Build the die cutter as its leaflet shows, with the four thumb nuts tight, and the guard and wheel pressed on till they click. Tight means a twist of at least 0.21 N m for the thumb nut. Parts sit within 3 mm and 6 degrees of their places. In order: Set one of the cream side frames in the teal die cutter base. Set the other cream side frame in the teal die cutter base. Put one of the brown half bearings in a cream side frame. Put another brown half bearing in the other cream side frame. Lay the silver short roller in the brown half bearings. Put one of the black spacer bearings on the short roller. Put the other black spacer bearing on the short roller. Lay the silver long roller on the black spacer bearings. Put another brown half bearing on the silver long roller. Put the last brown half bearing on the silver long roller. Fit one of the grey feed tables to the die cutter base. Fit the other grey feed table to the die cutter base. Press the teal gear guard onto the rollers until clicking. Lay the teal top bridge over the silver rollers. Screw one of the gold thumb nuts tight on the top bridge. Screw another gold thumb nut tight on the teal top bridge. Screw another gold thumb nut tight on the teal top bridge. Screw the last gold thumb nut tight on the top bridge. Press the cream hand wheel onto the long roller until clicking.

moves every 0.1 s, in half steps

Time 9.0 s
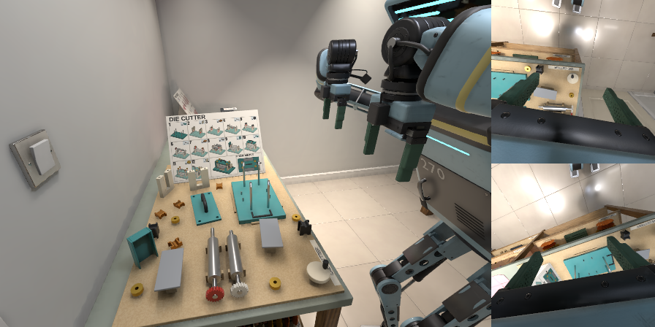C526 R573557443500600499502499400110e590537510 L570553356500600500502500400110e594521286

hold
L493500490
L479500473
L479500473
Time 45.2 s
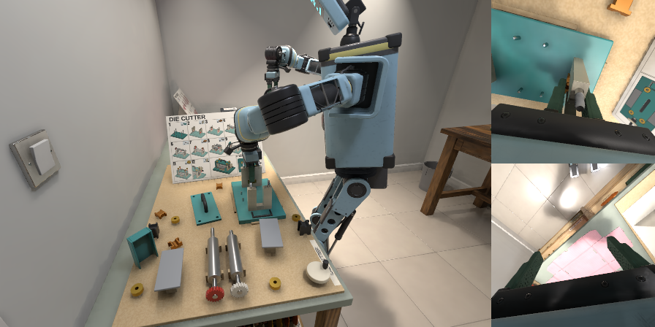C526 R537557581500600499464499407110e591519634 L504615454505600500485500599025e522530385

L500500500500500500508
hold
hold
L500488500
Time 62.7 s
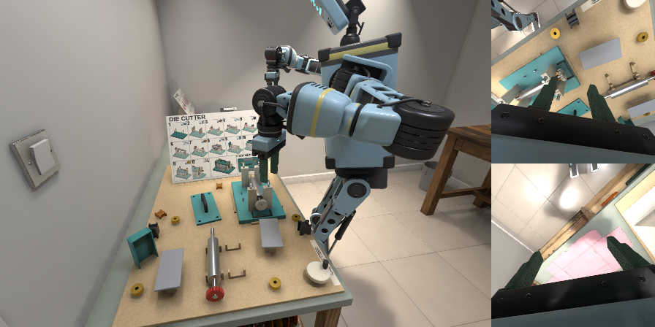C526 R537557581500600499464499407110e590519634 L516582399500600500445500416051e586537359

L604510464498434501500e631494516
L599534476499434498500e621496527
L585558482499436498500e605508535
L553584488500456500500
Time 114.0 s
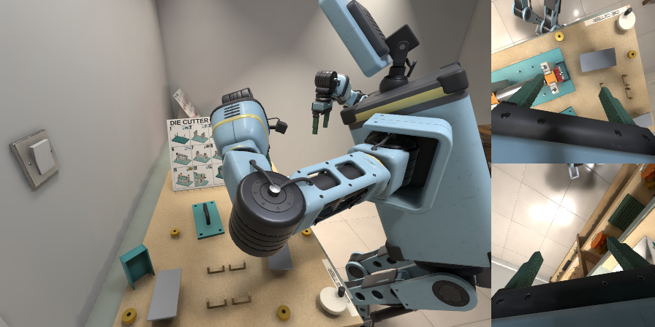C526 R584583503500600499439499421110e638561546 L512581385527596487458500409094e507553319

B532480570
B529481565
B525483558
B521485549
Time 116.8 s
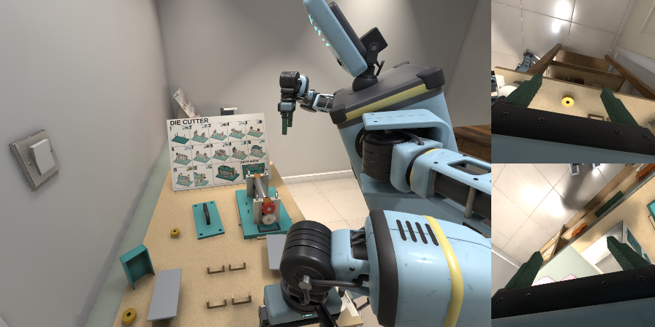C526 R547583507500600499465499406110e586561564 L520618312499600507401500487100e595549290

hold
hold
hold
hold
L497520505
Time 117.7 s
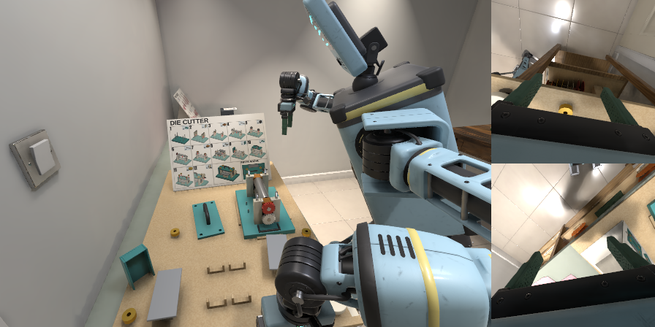C526 R547583507500600499465499406110e586561564 L519627313499600507401500487100e591549290

L499514509
L499504511
L497502511
L497500511
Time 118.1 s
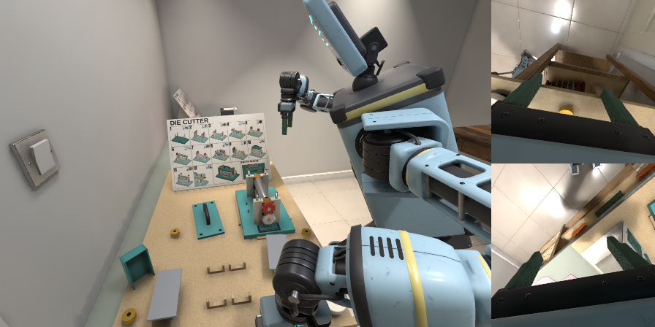C526 R547583507500600499465499406110e586561564 L519629315499600506401500487100e590550289

L498500515e496506499
L496498522e496508499
L496498526
L494498535
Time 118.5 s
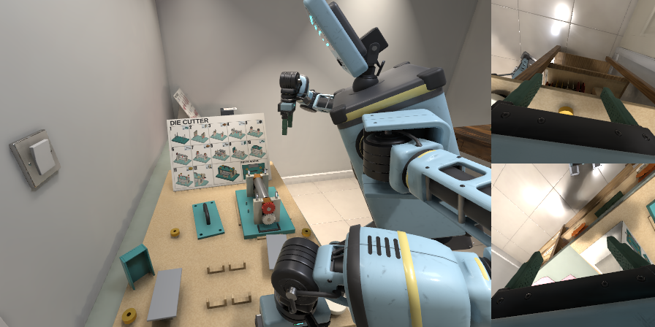C526 R547583506500600499465499406110e586562564 L519629315500600504401500487100e589550289

L494498542
L493498546
L494498542
L493498540
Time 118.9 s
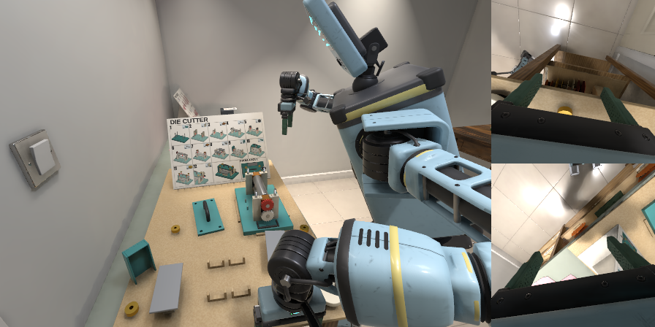C526 R547583506500600499465499406110e586561564 L518629320500600504401500486100e587550289

L495498537509500501500
L495498537
L493498538
L494496533
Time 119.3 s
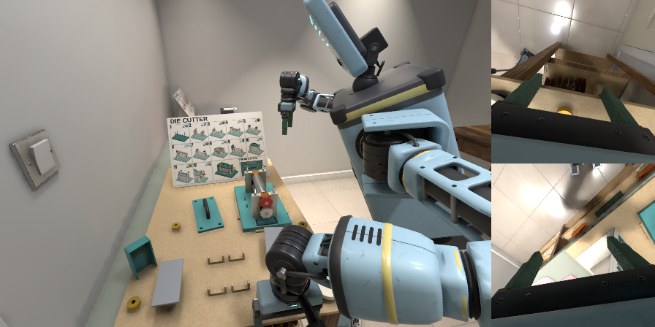C526 R547583506500600499465499406110e586561564 L518629323500600504401500486100e585550289

hold
hold
L499498511
L501496502
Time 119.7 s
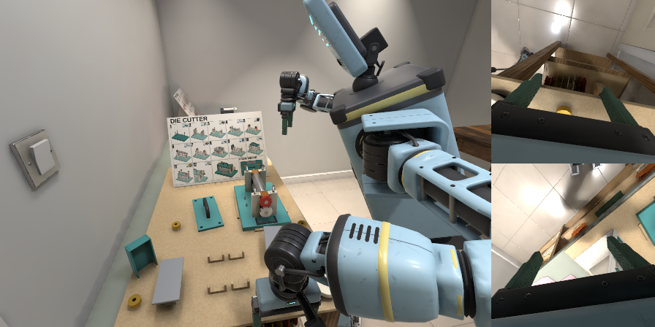C526 R547583506500600499465499406110e586561564 L517629324500600505401500486100e585550289

L501494502504500501500
L500494506
L497496511
L495496518
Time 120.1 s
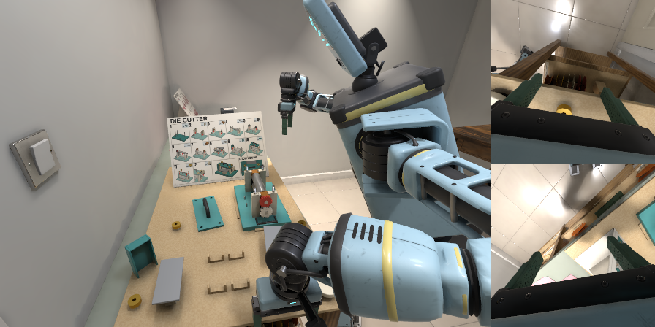C526 R547583506500600499465499406110e586561564 L517628324499600506401500486100e585550289

L495498525e489510499
L495498531
L493498538
L492498542507498502500
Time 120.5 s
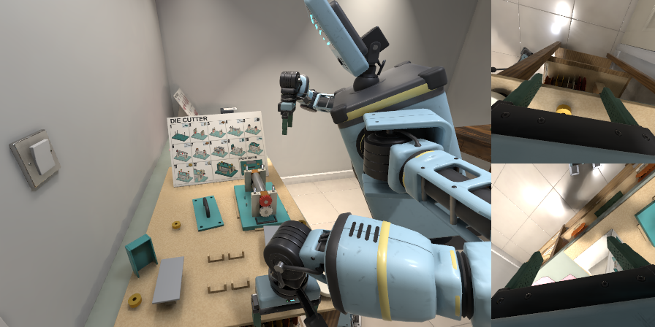C526 R547582506500600499465499406110e586561564 L517628324500600504401500486100e583551289

L491496540
L492496536
L494498535
L494498535
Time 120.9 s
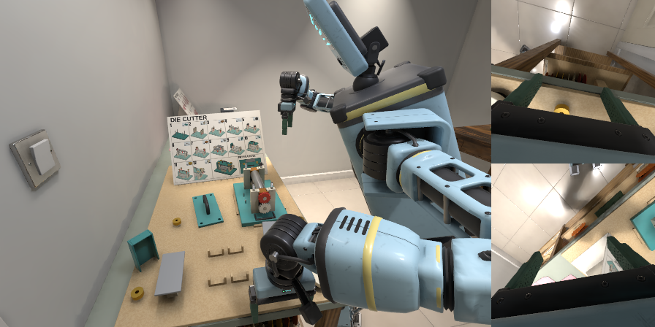C526 R547583506500600499465499406110e587561564 L516628329499600504401500485100e581551289

L495498537
L492498536
L495498531
hold
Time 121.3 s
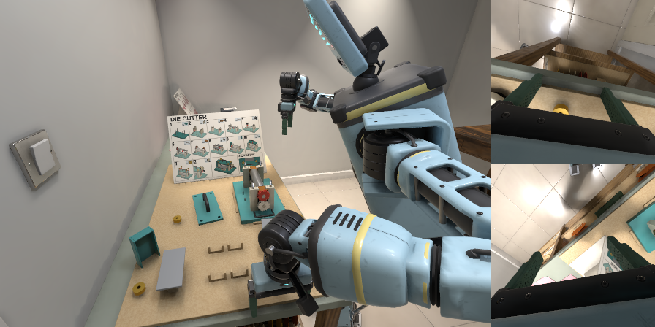C526 R547583506500600499465499406110e587561564 L516628332499600504401500485100e578552289

hold
L498496507
L501492496506500500500
L502474493
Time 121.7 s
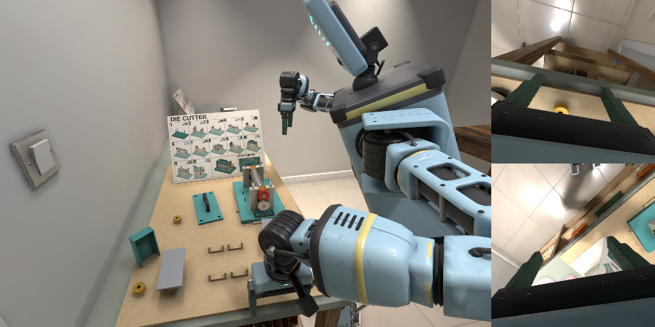C526 R547583507500600499465499406110e587561564 L516628332499600506401500485100e579551289

L500456494e521506500
L501452496
L501456497
L500474500
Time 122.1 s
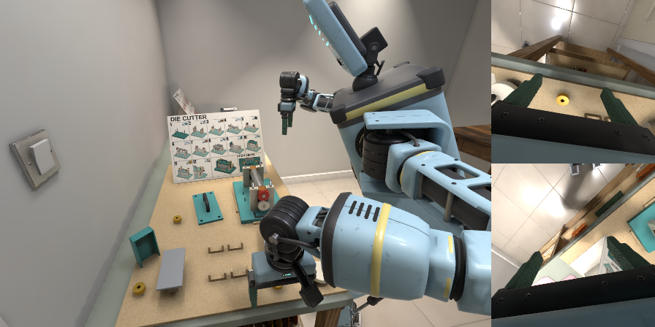C526 R547583507500600499465499406110e587561564 L516618331499600507401500485100e583552289

hold
L500500500
hold
hold
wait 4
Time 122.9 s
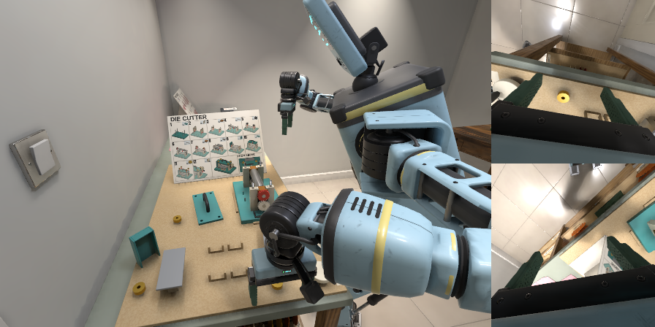C526 R547583507500600499465499406110e586561564 L516617331499600507401500485100e583551289

L474494510499500504481
L441488520496498508500
L416484528495498510500
L401480533495500512500
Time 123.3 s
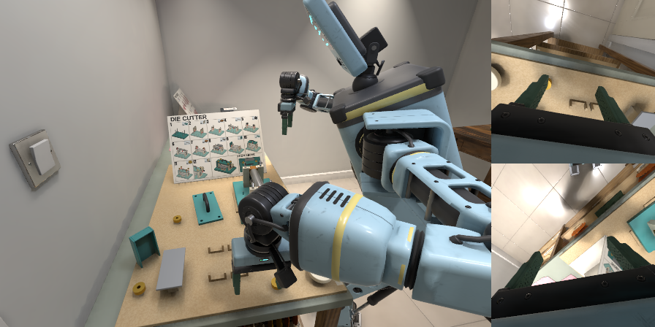C526 R547583507500600499465499406110e586561564 L502614336493600504401494484081e572552289

L396476536494500514500
L394476537494500514500
L394478537494500514500
L395478534494498514500
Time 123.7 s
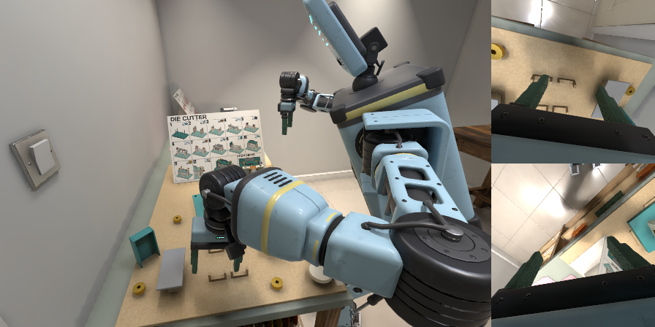C526 R547583507500600499465499406110e586561564 L478609344483599500403483485081e551554295

L395478534494498514500
L402478534496500514500
L421482529495500512500e440500535
L443486518497500509500e458492528
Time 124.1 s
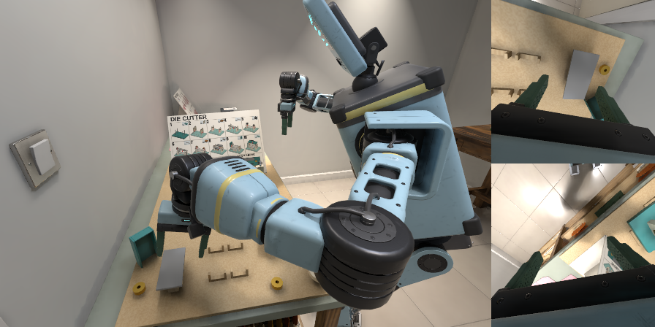C526 R546583507500600499465499406110e586561564 L459604351474597496405474485081e534555303

L469490508e479494515
Le497504503
hold
hold
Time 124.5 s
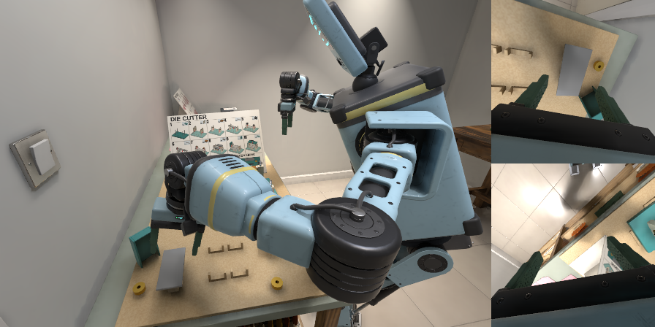C526 R547583507500600499465499406110e586561564 L456604352473596496405473485081e532555305

L495520497
L491542497498500501500
L489548497
L489544497
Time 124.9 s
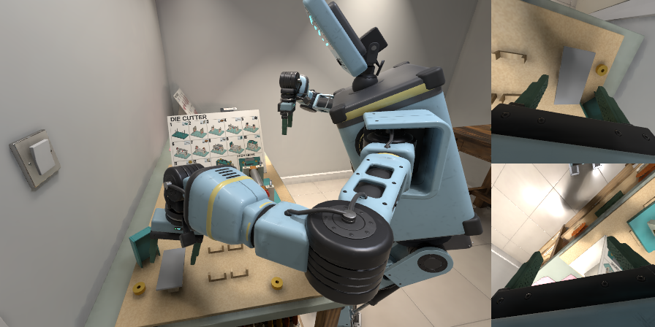C526 R547583507500600499465499406110e586561564 L454612351473596495405473485081e531557306

L489542497
L491536497
L495522497
hold
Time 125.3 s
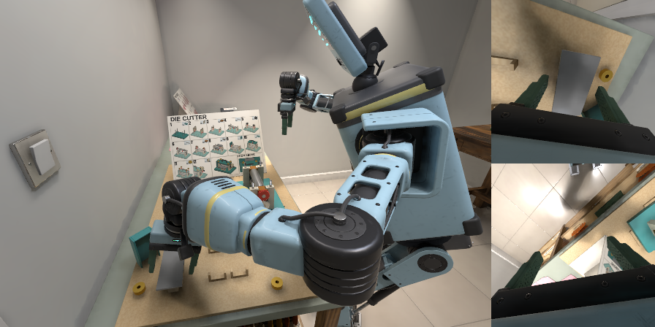C526 R547583507500600499465499406110e586561564 L453618350473596495405472485081e530559306

hold
L500500500500500500461
hold
hold
hold
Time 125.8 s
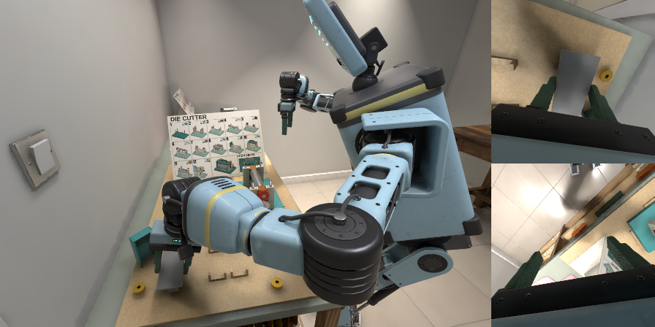C526 R547583507500600499465499406110e586561564 L453618350473596495405472485054e530559306

hold
hold
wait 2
L501472502
L501440502
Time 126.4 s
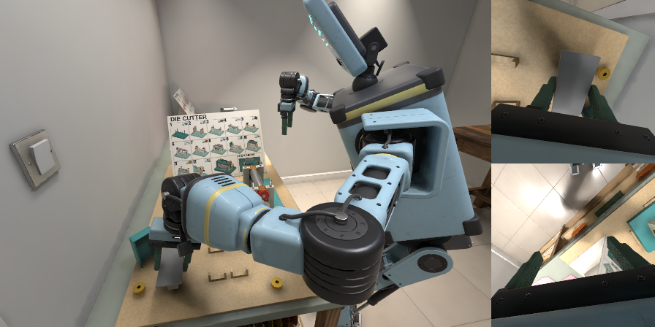C526 R546583507500600499465499406110e586561564 L453614351473596496405472485054e530558306

L500410500
L500392500e496470501
L501382502
L504380507
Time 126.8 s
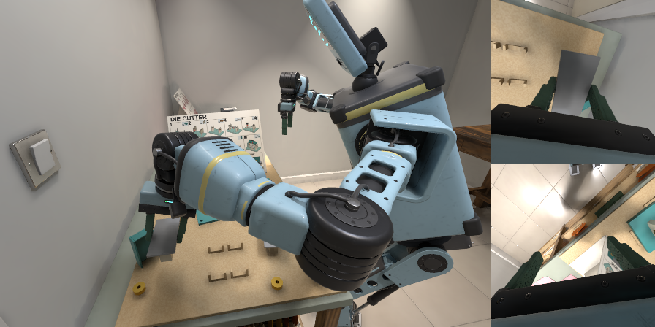C526 R547583507500600499465499406110e586561564 L453593351472596495405472485054e530553307

L518390526501500502500
L534402548
L551436572499500503500
L566470591499500503500
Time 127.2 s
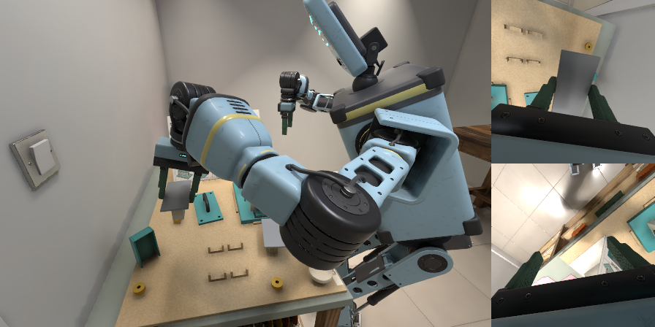C526 R547583507500600499465499406110e586561564 L460573361471596495406470485054e526548310

L570490600499500503500
L573498601501500502500e471484528
L573500601501500502500e466484538
L575502600501500502500e458484548
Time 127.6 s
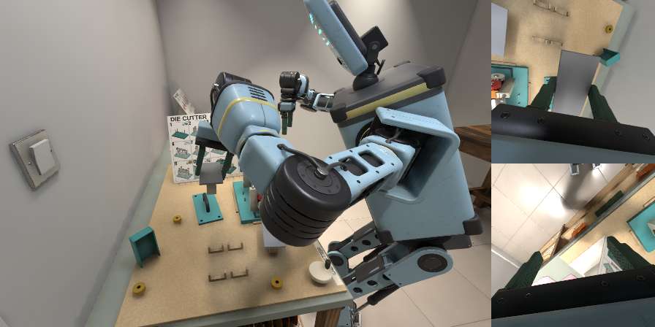C526 R547583507500600499465499406110e587561564 L479571385468595494407468485054e520546317

Re501500502 L574504603501500502500e457474557
L573500601501500502500e460454569
L575500602501500502500e463444576
L575500602e468436587
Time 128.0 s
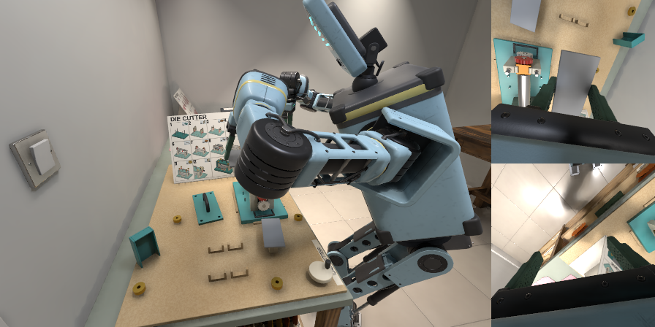C526 R547583507500600499465499406110e586561564 L495571407466594494407465485054e511537332

L573500601501500502500e473436594
L572500599e477446608
L575500600501502502500e480458619
L573502601501502502500e495450621
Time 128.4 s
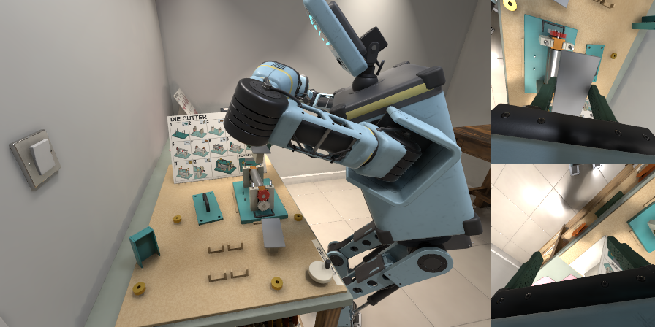C526 R547583507500600499465499406110e587561564 L512571429464593494408463486054e505524356

L572512599501500502500e509448623
L568530592501500502500e512470622
L551564572501500502500
L534594548501500502500
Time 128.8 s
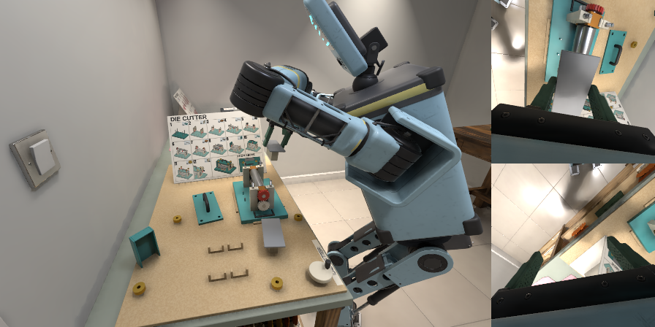C526 R547583507500600499465499406110e587561564 L525582447462592493409461485054e507518382

L517614522
L504616507
L500598500502502499500e488550521
L501572497
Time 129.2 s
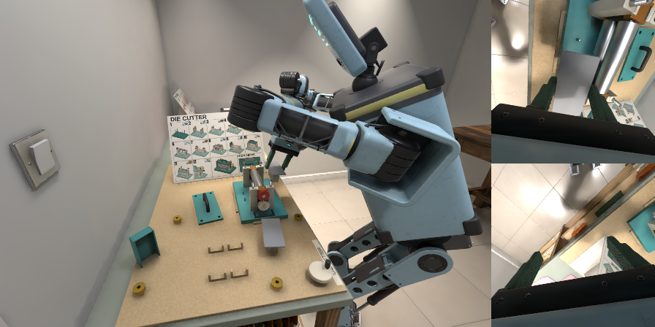C526 R546583507500600499465499406110e587561564 L526605448461592493409461486054e504530391

L502536499
L500510500
hold
hold
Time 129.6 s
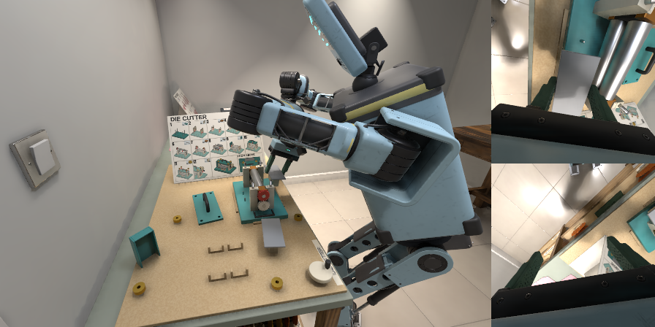C526 R547583507500600499465499406110e587561564 L526608448462592494409461486054e503533392

L503502476
L504504451
L499504444
L494504452498500501500
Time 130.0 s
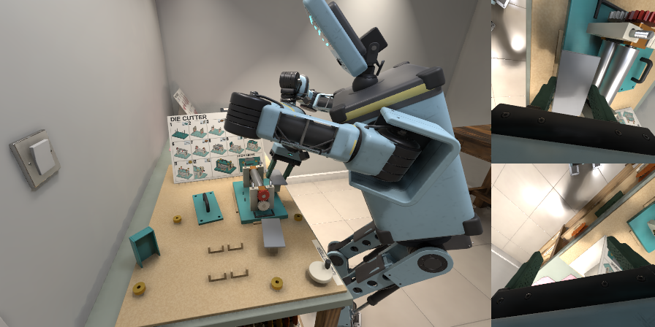C526 R547583507500600499465499406110e587561564 L526608440461592494409461486054e502533385

L482508468
L473510487
L480512496
L493512498
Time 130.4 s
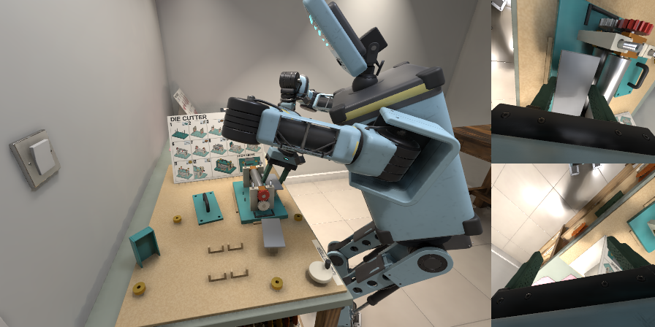C526 R547583507500600499465499406110e587561564 L522611436462592493409461486054e500535380

L500508500
hold
hold
L500504500501500497500
L498508501500500494500
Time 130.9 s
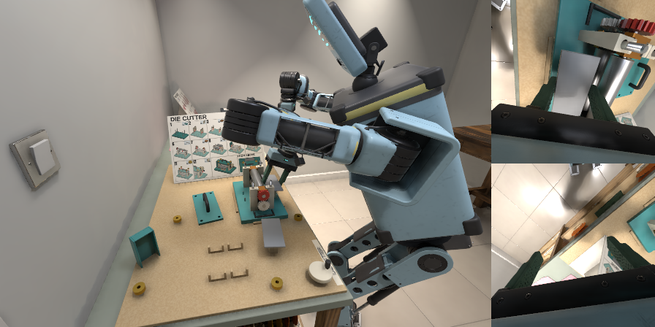C526 R547583507500600499465499406110e587561564 L522612436462592493409461486054e500536379

L497510499501500491500
L497510499502500493500
L500506500
hold
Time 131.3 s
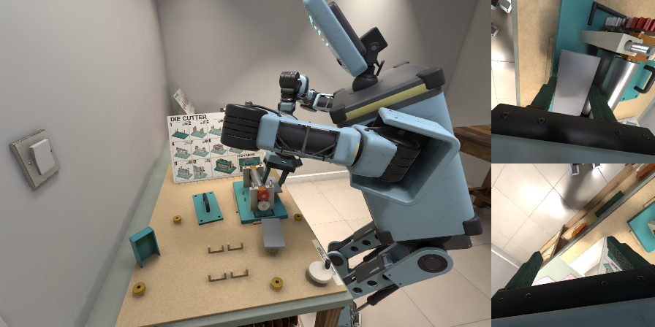C526 R547583507500600499465499406110e587561564 L521614436466594494407466486054e500538377

hold
L500500500
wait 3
L500500500500500500514
L500500500500500500504
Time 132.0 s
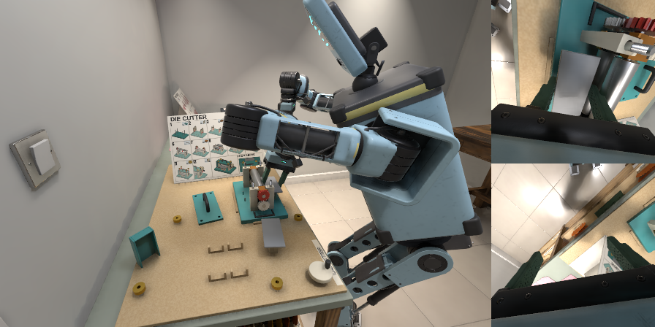C526 R547583507500600499465499406110e587561564 L521614436466594494407466486061e500538377

hold
hold
L504490501
L518464503
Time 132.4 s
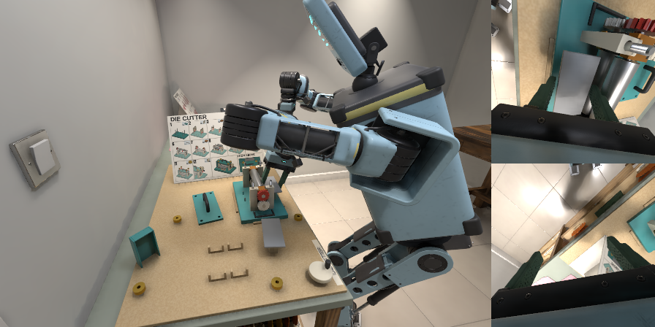C526 R547583507500600499465499406110e587561564 L522613436466594494407466486058e500537377

L529434506500500500536
L536406508
L530392501495494497500e521434502
L513390488487476491500e526434496
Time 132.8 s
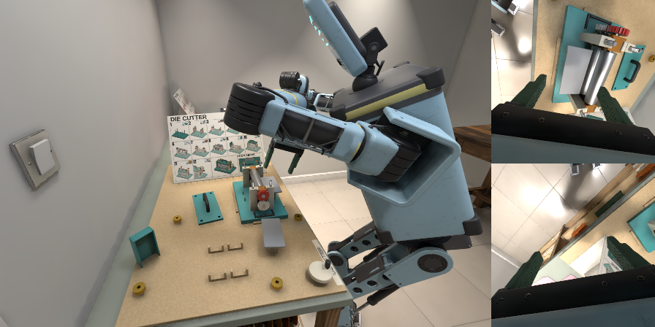C526 R547583507500600499465499406110e587561564 L528594437467594492407466485094e503526378

L496406466477460486500e520450483
L475440432471446480500e507478456
L460472405470440476500e503492428
L457492394472438471500e505500415
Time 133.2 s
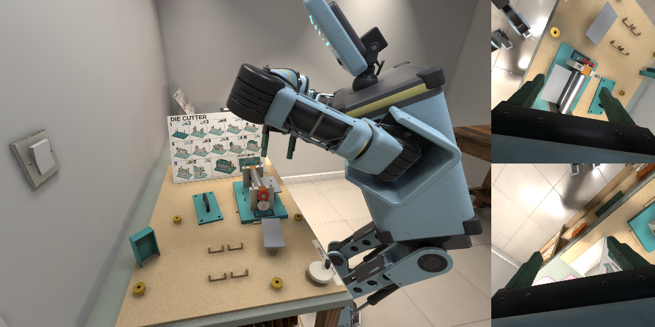C526 R547583507500600499465499406110e587561564 L524579423488593465414473457094e506519369

L457498396475436468500e503516409
L459498400479438467500e506526410
L459498402482438464500e515518412
L460496405486438462500e517526413
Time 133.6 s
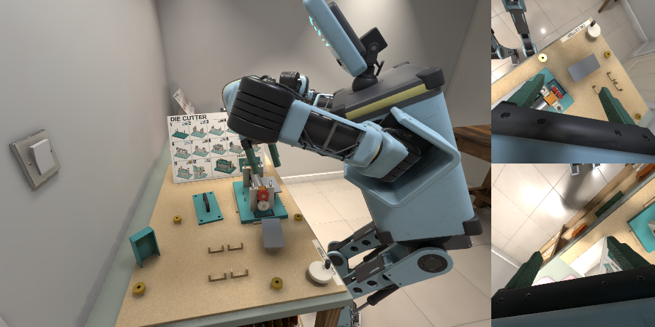C526 R547583507500600499465499406110e587561564 L516579404526586455434482427094e508523348

L460500410493438463500e516544416
L461512414496438461500e518552421
L464528425500440460500e517552434
L473558446507440462500e513564446
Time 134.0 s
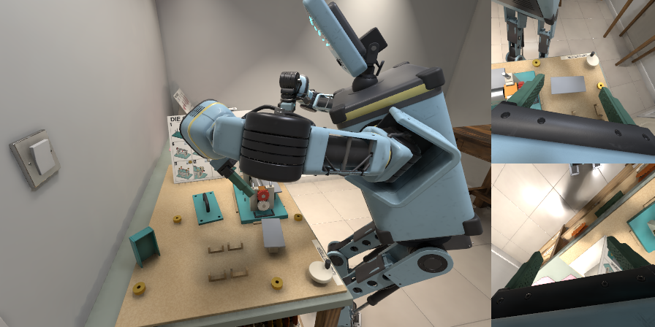C526 R547583507500600499465499406110e587561564 L506581382572567480477495403094e512533331

L482584468507450469500e507566462
L491604484504474484500
L497604497
L500586500
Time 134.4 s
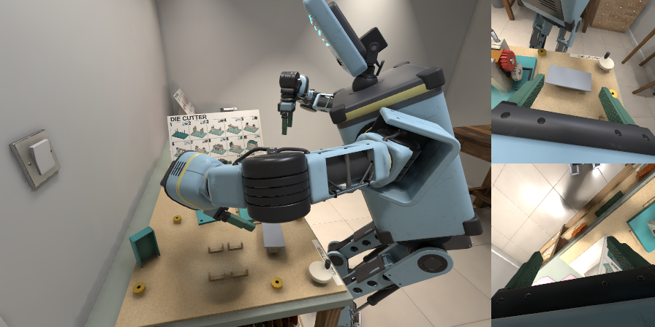C526 R547583506500600499465499406110e587561564 L504599378583555501501500400094e512546327

L500558500
L500528500
hold
L500500500
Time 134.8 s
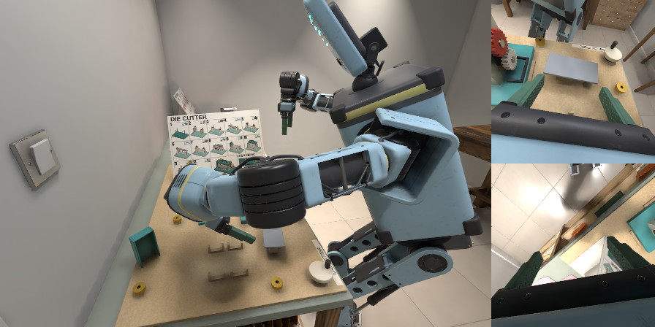C526 R547583507500600499465499406110e587561564 L504610378583556500500500400094e510550328

L500500500500498500500
hold
L500500500500500500500
L504510501
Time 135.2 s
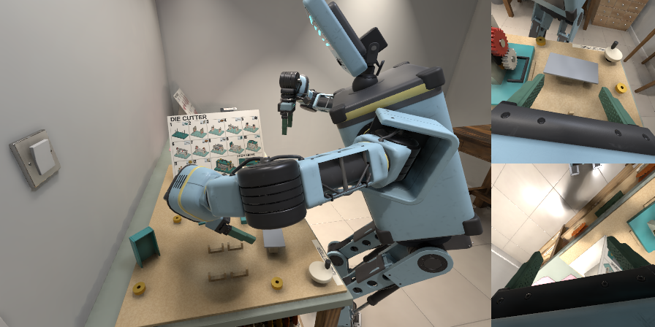C526 R547583507500600499465499406110e587561564 L504610378583556501501500400094e511550328

L513536502
L524554503e495514506
L535550504
L542536502
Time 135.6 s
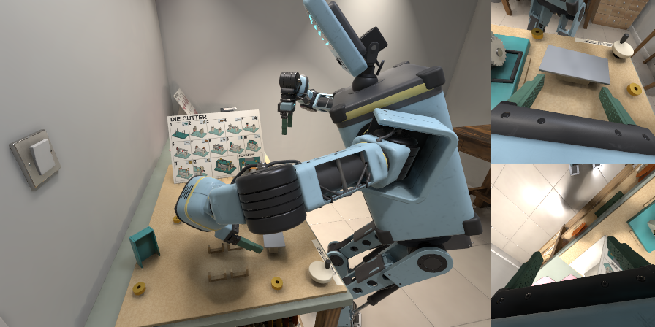C526 R546583507500600499465499406110e587561564 L510620379583556500500500400094e510552328

L546528500
L538518501
L519508500
hold
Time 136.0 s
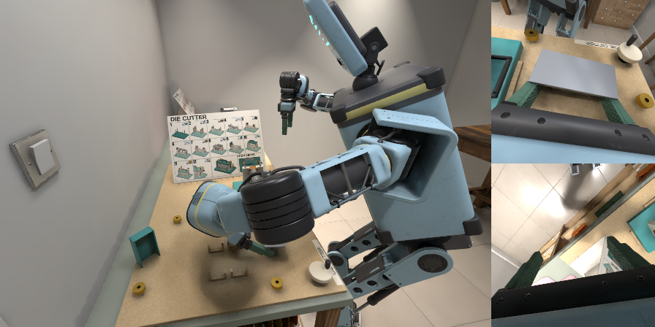C526 R547583507500600499465499406110e587561564 L516624378583556500500500400094e512554325

hold
L500500500500500500461
hold
hold
hold
